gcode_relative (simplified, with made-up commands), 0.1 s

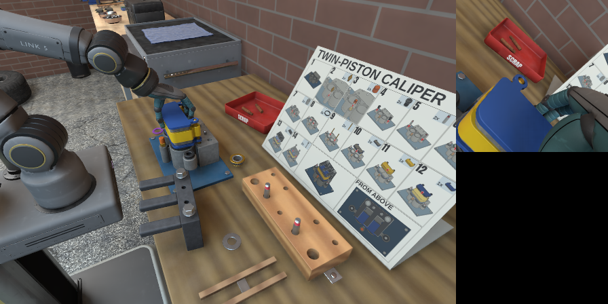R 370 -55 124, 0 0 -100, 100 -1 0, 49, tips 13 5 104, 20 67 105, 5 67 105. Base. Camera 252 -620 457, 33 72 -62, 90 -44 -3

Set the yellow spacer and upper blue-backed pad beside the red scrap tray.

G91 G1 X0.0 Y0.0 Z0.0 A0.0 B0.0 C0.0 S31.8
M100 (thumb) 0.0 5.1 -1.0
M100 (index) -0.1 -3.7 -0.5
M100 (middle) 0.0 -3.7 -0.9
